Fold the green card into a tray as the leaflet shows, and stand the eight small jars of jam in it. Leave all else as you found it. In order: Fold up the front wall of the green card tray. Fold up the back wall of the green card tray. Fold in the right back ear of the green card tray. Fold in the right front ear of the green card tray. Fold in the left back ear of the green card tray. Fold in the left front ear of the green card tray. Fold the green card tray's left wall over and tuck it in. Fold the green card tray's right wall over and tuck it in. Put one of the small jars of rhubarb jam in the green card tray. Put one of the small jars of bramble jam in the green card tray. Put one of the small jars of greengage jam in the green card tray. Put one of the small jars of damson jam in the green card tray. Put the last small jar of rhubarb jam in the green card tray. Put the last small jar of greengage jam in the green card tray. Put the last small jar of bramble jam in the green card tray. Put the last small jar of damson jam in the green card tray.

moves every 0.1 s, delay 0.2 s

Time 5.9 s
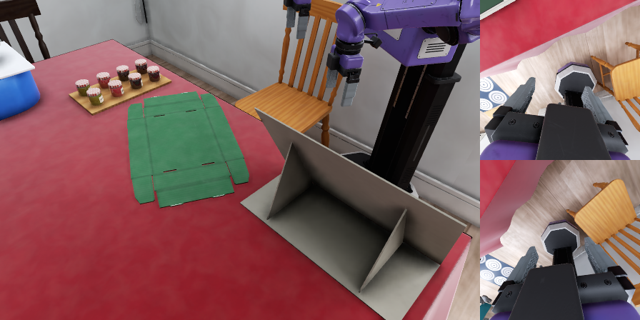C541 R546610539500600500478500598094e581521607 L569627463500600500479500598094e637550419

hold
R500497500 L500497500
R500490500e500491500 L500490500e500491500
R500481500e500482500 L500481500e500482500
R500473500e501475500 L500473500e500474500
R500470500e502473501 L501470500e501473501
R500471500e501474501 L500471500e501473501
R500475500e500475500 L500476500e500475500
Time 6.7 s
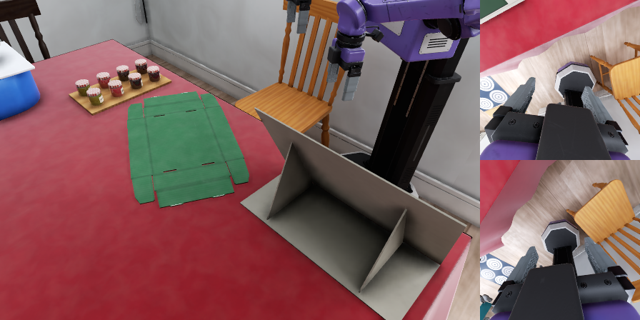C541 R546605539500600500479500598094e582516607 L569621463500600500479500598094e638545419

R500483500e498478499 L500483501e498478499
hold
hold
hold
hold
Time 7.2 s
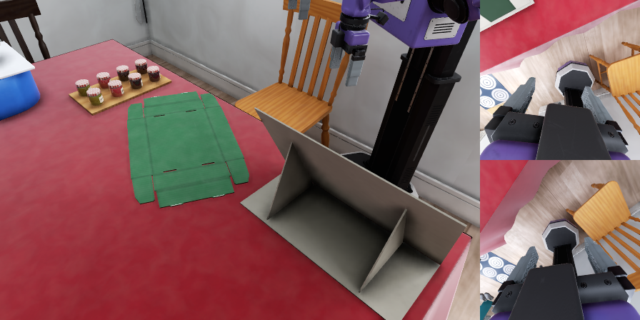C541 R546595539500600500478500598094e581506607 L569611463500600500479500598094e637534419

hold
L501496504500508500460
L501493509500516500460
L502490513500522500460
L503488516500523500460
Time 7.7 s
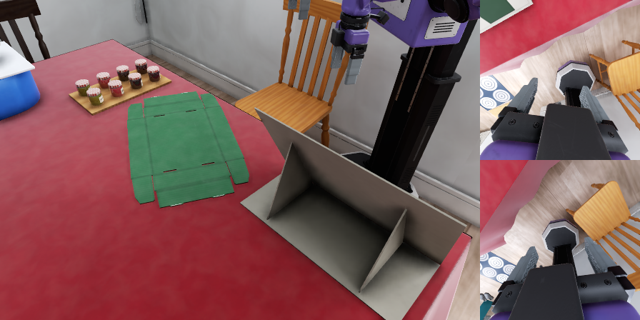C541 R546595539500600500478500598094e581506607 L569611463500600500481500598085e637534419

L503486517500523500460
L503486518500522500479e495496503
L503486518500522500500e494496503
L504486518500523500500e494496503
L503486518500523500500e494494504
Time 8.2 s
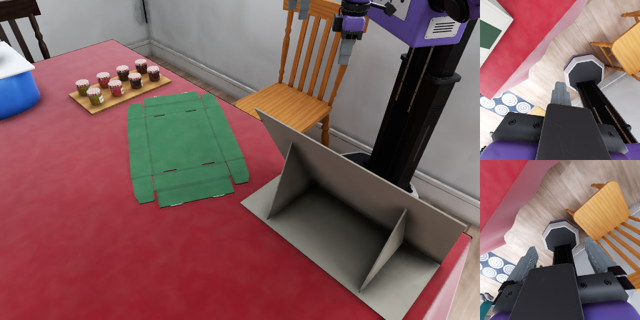C541 R546595539500600500478500598094e581506607 L571605471500600500519500598000e636532421

L503486519500523500500e493494505
L503486519500522500500
L503486519500523500500
L503486518500523500500
L503486518501523499500
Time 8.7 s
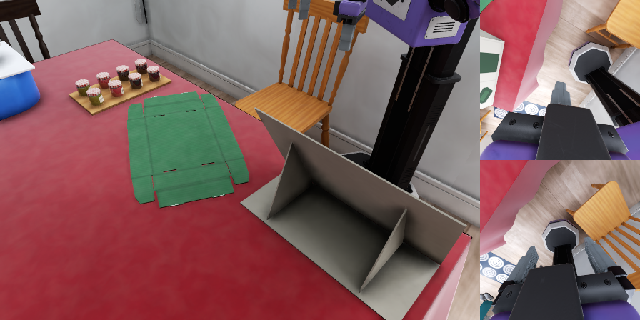C541 R546595539500600500478500598094e581506607 L572599479500600500552501586000e633530423

L503486518501522499500
L503486518500522500500
L503487517500523500500e492497505
L503488516500523500500e492499504
L503489515500523500500e492500503
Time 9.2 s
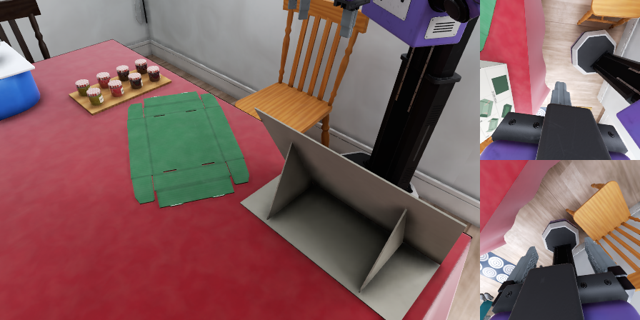C541 R546595539500600500478500598094e581506607 L573593486500600500576500565000e630526426

L503489514500522500500
L502490512500522500500
L502492510501521500500
L501495507501515500500
hold
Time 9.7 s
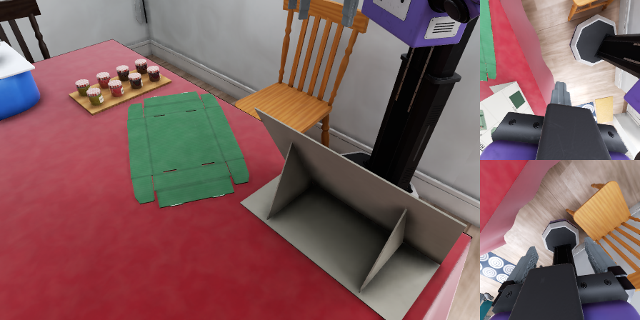C541 R546595539500600500479500598094e581506607 L574588494500600500595500531000e626526428

L500499501500502500500
L500500500
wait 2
B500500506
B500500516
B500500529
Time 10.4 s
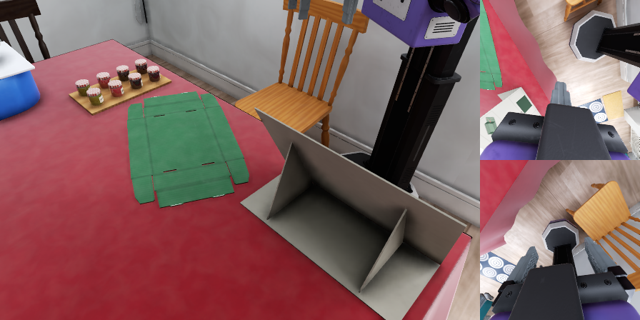C541 R546595539500600500478500598094e581506607 L575587495500600500598500521000e625526428

B500500540
L501500498 B500500550
R501500499 B500500559
R501500499 B500500566
L501500500 B500500572
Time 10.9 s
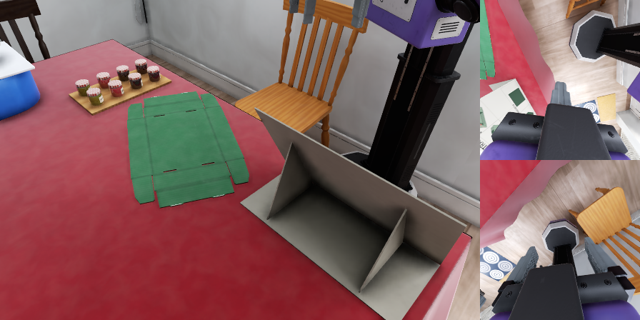C541 R548595527500600500467500595094e575506599 L581587486500600500595500533000e639526426

B500500577
B500500579
B500500579
B500500578
B500500576
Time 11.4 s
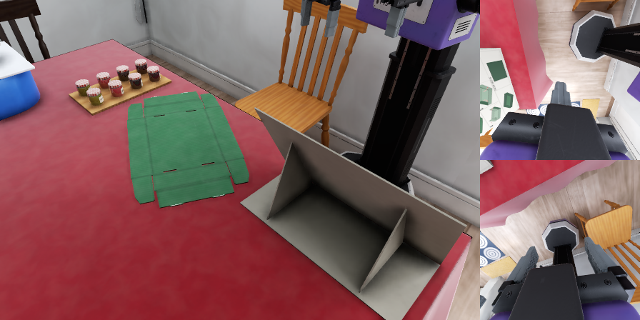C541 R557595500500600500443500582094e564506576 L600587469500600500582500557000e672526427

B500500571
B500500564
B500500556
B500500547
B500500537
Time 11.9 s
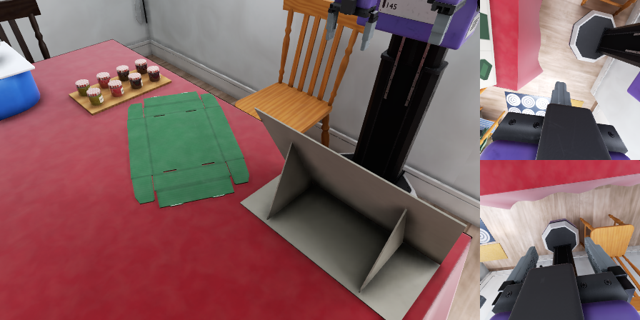C541 R574595476500600500423500564094e560506551 L623587459499600500564500577000e704526437

B500500525
R499500501 B500500513
R498500501 L498500501 B504500500
B516500484
B532499467
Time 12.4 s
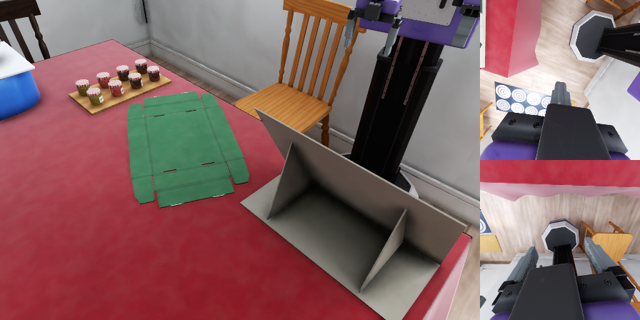C541 R583595467500600500416500554094e560506540 L635587456499600500554500584000e717526444

R495502497 L495501496 B545498454
B551498449
B549498452
B539499461
B523499477
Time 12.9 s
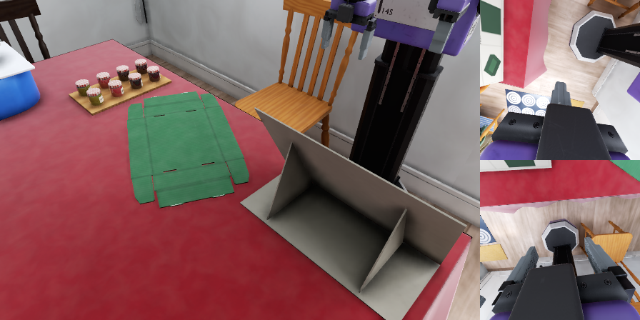C541 R563595462500600500423500564094e549506538 L612587444500600500564500577000e694525423

R506497504
L506498503 B501500499
B501500499
B503500497
B504500496
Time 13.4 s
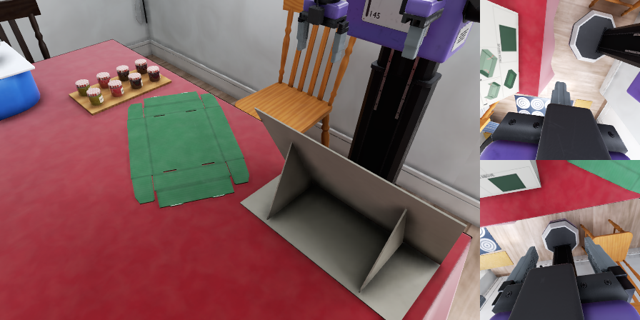C541 R550595460500600500428500570094e542506536 L598587439500600500570500572000e677525411

B505500495
B506500494
B506500493
B507500492
B508500492
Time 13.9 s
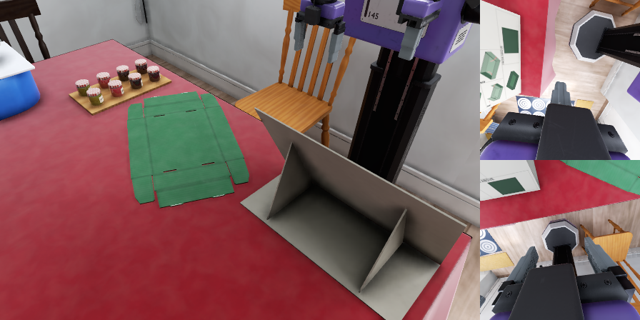C541 R547595460500600500429500571094e541506536 L595587438500600500571500571000e674525408

B509500491
B510500490
B510500490
B510500490
B511500489
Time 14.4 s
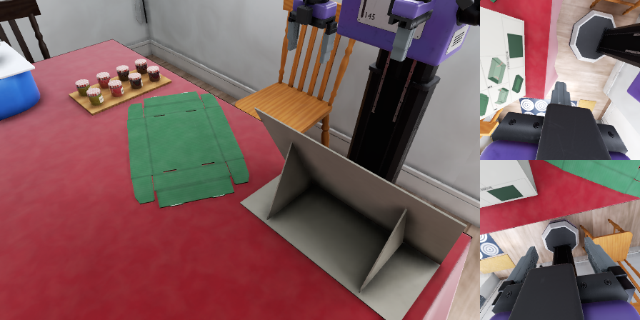C541 R542595459500600500432500573094e538506536 L589587436500600500573500568000e667525404

B511500489
B511500489
B511500489
B511500489
B510500490
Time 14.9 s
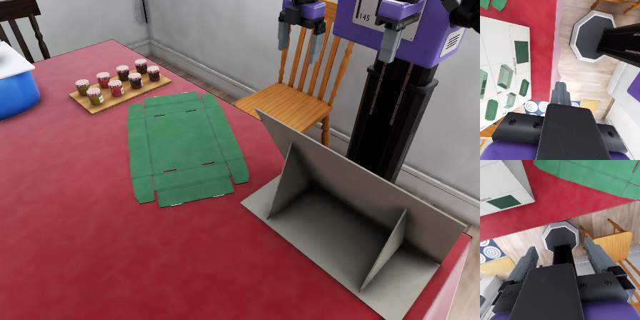C541 R536595459500600500435500576094e535506536 L582587434500600500576500565000e658525399

B510500490
B510500490
B509500491
B508500492
B508500492
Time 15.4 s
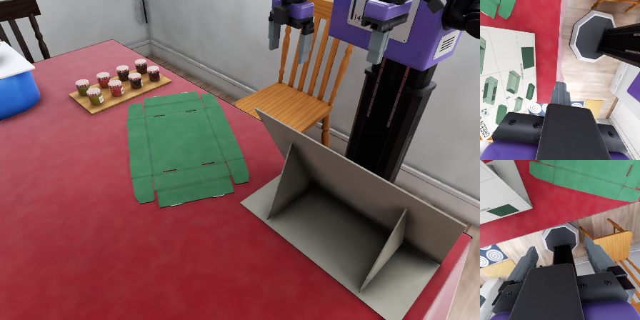C541 R529595459500600500438500578094e531506536 L574587432500600500578500562000e649525394

B507500493
B506500494
B505500495
B505500495
hold
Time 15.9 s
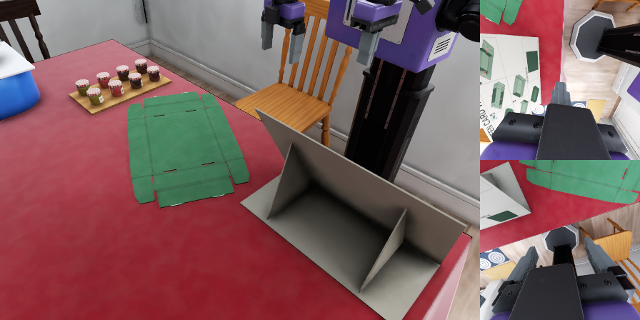C541 R525595459500600500440500580094e529506536 L569587431500600500580500560000e643525391

B502500498
hold
hold
hold
B501500499
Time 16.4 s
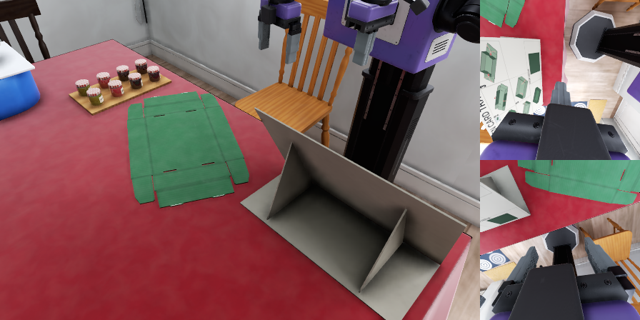C541 R523595459500600500441500581094e528506536 L567587430500600500581500559000e640525390

hold
B502500498
hold
B502500498
B503500497
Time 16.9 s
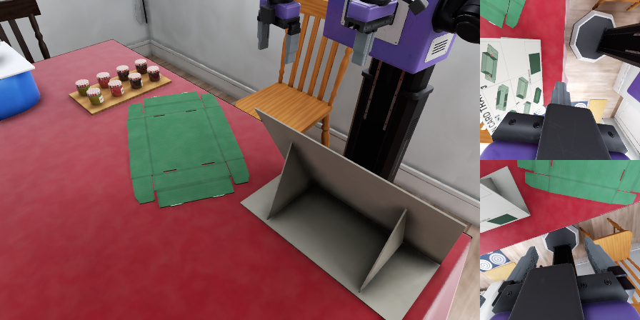C541 R522595459500600500441500581094e527506536 L566587430500600500581500559000e640525389

B503500497
B503500497
B504500496
B504500496
B504500496
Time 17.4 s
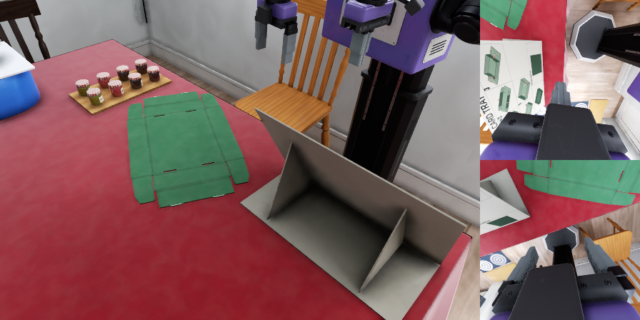C541 R521595459500600500442500581094e527506536 L564587430500600500581500558000e637525388

B504500496
B505500495
B505500495
B505500495
B505500495
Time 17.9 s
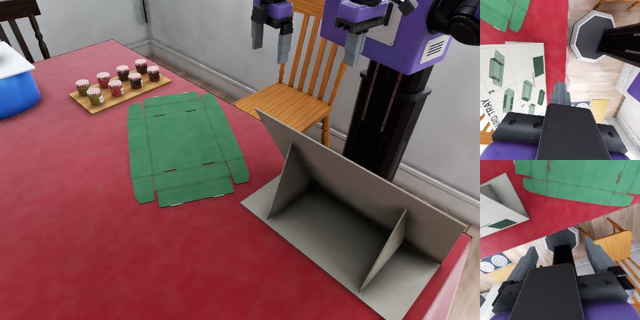C541 R518595459500600500443500582094e525506536 L561587429500600500582500557000e634525387

B499500501
hold
hold
hold
hold
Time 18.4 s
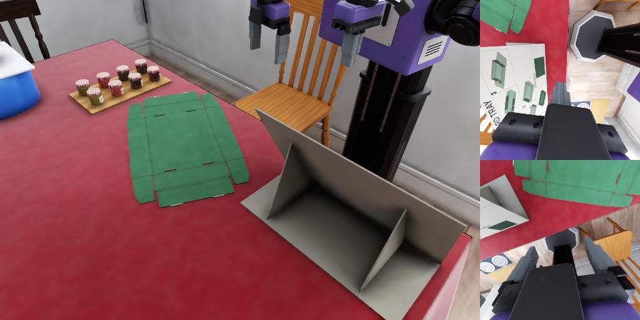C541 R517595460500600500444500583094e525506536 L560587429500600500582500557000e632526386

hold
hold
hold
hold
hold
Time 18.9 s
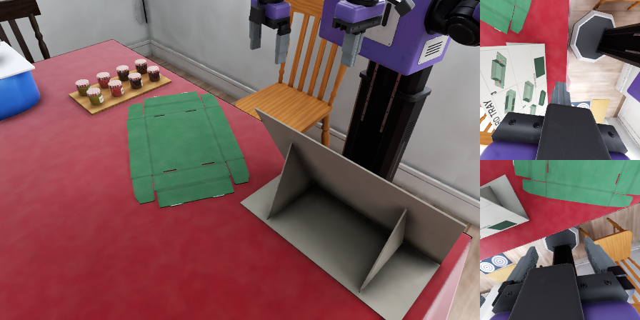C541 R517595460500600500444500583094e525506536 L560587429500600500582500557000e632525386

hold
hold
hold
hold
hold
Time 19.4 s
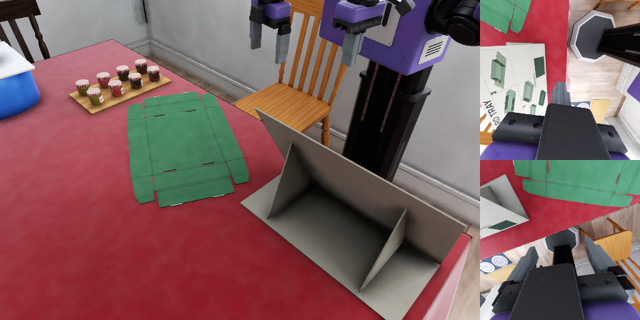C541 R517595460500600500444500583094e525506536 L560587429500600500582500557000e632525386

hold
B499500501
B496500504
B494500506
B495500506
B501500499
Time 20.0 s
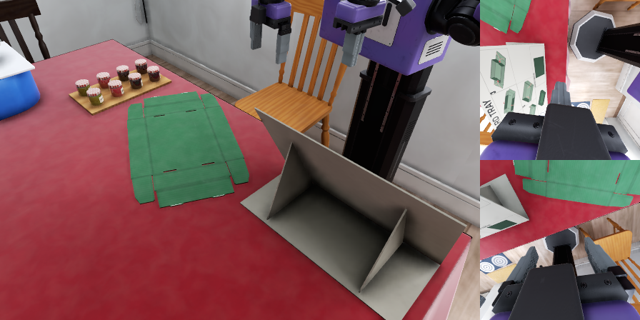C541 R518595459500600500443500582094e525506536 L561587429500600500582500557000e633525387

B503500498
B502500500
B500500505
B500500508
B499500511
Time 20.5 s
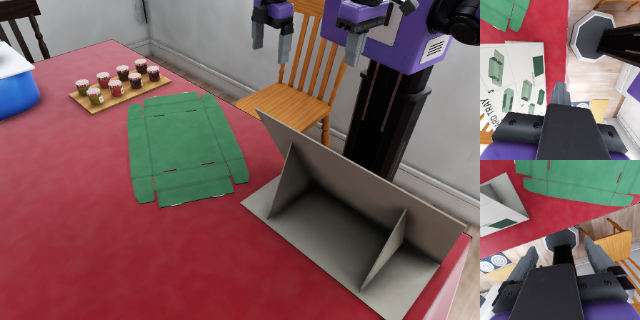C541 R518595459500600500443500582094e525506536 L561587429500600500582500557000e634526387

B500500513
B500500514
B500500515
B500500516
B500500517
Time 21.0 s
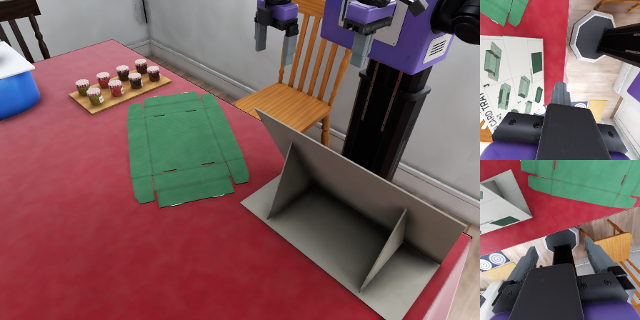C541 R521595456500600500440500580094e524506532 L565587427500600500580500561000e639525388

B500500517
B500500517
B500500517
B500500517
B500500516
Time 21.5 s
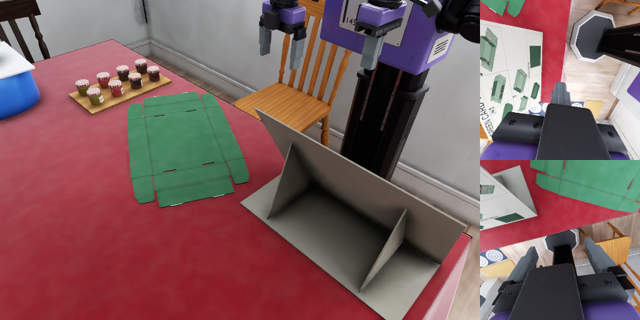C541 R524595450500600500435500576094e523506527 L570587425500600500576500565000e647525390

B500500514
B500500513
B500500511
B500500509
B500500507
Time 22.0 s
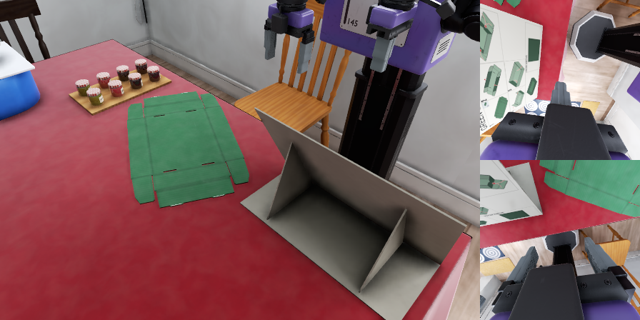C541 R527595445500600500431500572094e522506522 L575587422500600500572500569000e653525392

B500500505
hold
B500500507
B500500522
B500500540
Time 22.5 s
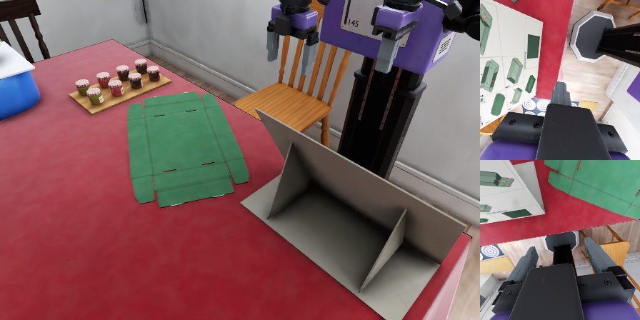C541 R529595443500600500429500570094e522506519 L577587421500600500570500571000e656525393

R502500499 L502500499 B500500553
B500500557
R502500499 B500500551
B500500536
R498500501 B500500516
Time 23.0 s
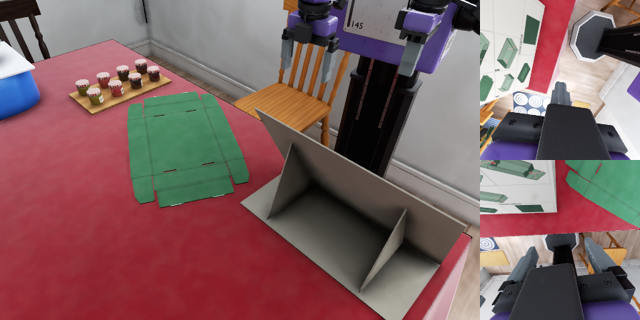C541 R540595431500600500419500559094e521506506 L590587417500600500559500581000e672526400

R497500502 B503500498
B508500484
B514500473
L497501498 B519499462
B525499452
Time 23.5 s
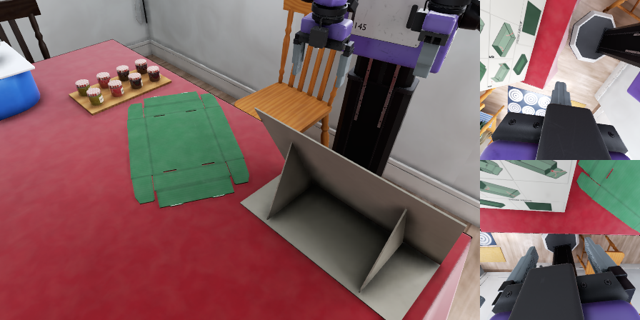C541 R543595427500600500416500555094e520506500 L594586415499600500555501584000e677526402

R498500500 B530498444
B534498436
R498500501 B537498430
L499500501 B539497426
B541497421
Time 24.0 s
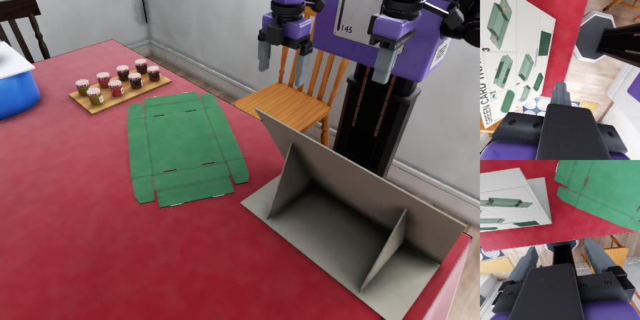C541 R520595430500600500428500570094e512506507 L568587409499600500570500572000e647525381

B542497420
B542497421
B541497422
R500500501 B540497426
B537497431
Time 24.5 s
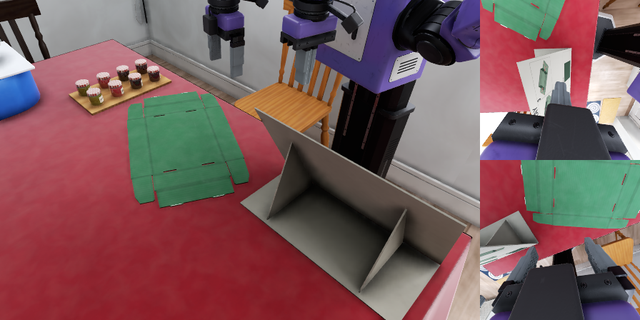C541 R488595444500600500451500587094e502506519 L527587409500600500587500549000e595525360

B533498438
B529498447
R502499500 B524498456
B519499465
B513499477
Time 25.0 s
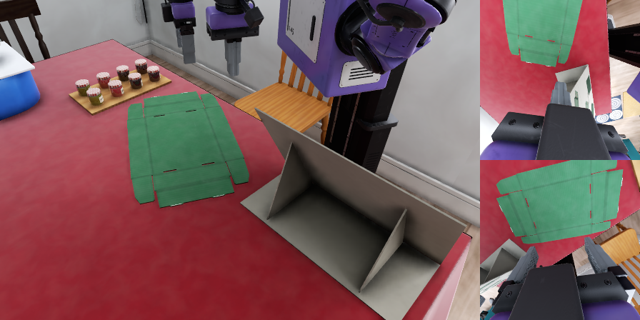C541 R463595462500600500474500597094e496506532 L493587419500600500597500526000e547525355

R502499499 L502499499 B507499487
R502499498
hold
hold
hold
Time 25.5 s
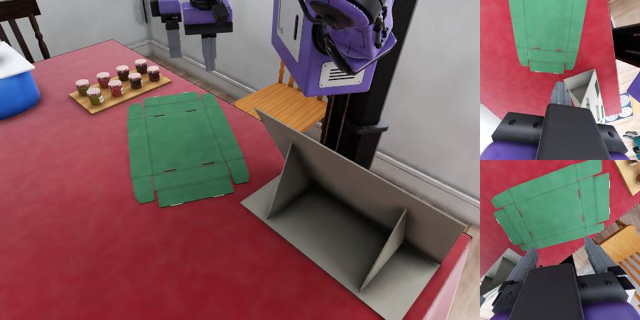C541 R457595469500600500482500598094e495506536 L483587424500600500598500518000e532525355

hold
hold
hold
hold
R500507503498492501460 L503514514
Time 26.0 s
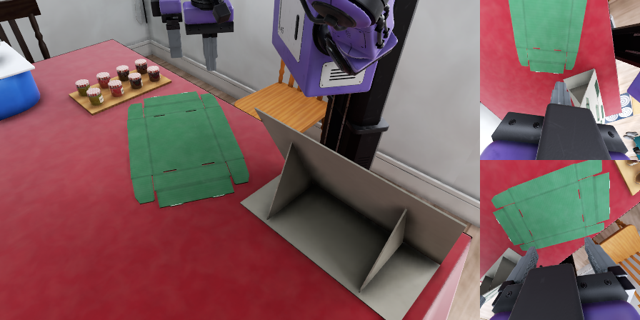C541 R457595469500600500482500598094e495506536 L484587424500600500598500518000e532525355

R498515505496485503460 L504528528500499500500
R498523509494480503460 L506540541500498500500
R497527511494479504460 L506544546500498500500e460496531
R498529511494478504460 L507546548e457499536
R498529510494478504476 L508547547501499500500e456502541
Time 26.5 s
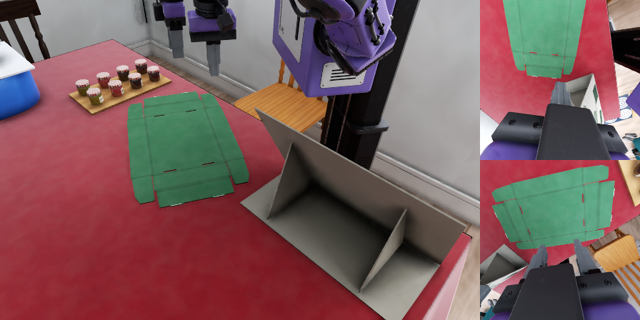C541 R457599470498600496468503595054e493508539 L485595431500600500598500519000e526524360

R498529509494478504500 L508547547501498501500e457504546
R498529510494478504500 L508547547
R498530511494478504500 L508546548501498501500
R497529511494478503500e485526525 L507546548501498500500
R497529510494478503500e486528525 L507546548
